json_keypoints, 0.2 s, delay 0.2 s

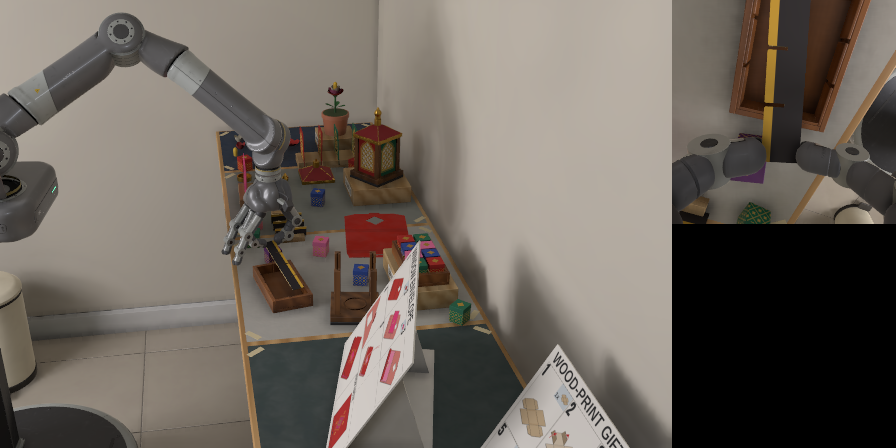R 670 78 87, -2 -1 -100, -88 -48 2, 20, tips 0 -25 158, 30 101 173, 0 19 160, -30 101 173. Base. Camera 775 -1816 1087, 3 89 -45, 100 -3 0
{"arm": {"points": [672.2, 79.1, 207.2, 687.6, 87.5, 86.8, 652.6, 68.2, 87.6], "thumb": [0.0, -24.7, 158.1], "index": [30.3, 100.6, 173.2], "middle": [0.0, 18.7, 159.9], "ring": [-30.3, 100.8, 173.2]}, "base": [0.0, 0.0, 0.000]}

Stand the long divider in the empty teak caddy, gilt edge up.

{"arm": {"points": [671.4, 86.6, 231.7, 679.7, 92.6, 111.5, 659.6, 77.6, 112.0], "thumb": [0.0, -21.5, 156.5], "index": [30.3, 101.0, 173.2], "middle": [0.0, 13.6, 157.7], "ring": [-30.3, 100.9, 173.2]}}
